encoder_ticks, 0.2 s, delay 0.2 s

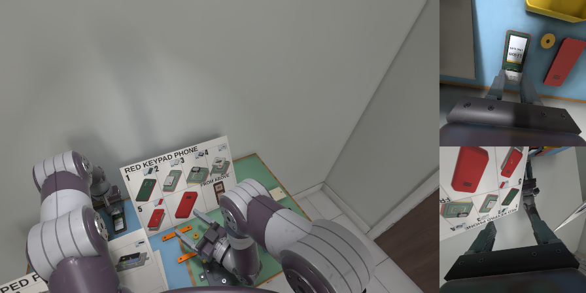R joints -37 28 70 98 -18 -106 -4, 340 104 186, 59 81 0, -81 59 1, 75. L joints 31 53 24 69 -1 33 -5, 465 436 42, 0 1 -100, -43 90 1, 33. Torso joints 802. Base. Camera 25 2 831, 72 0 -69, 0 -100 0
1626,2367,2845,3165,1847,848,2000,75,2402,2651,2322,2831,2035,2428,1996,33,802,0,0,2048

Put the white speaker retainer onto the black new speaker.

1626,2367,2845,3165,1846,847,2000,75,2399,2668,2325,2822,2041,2413,1993,24,803,0,0,2048
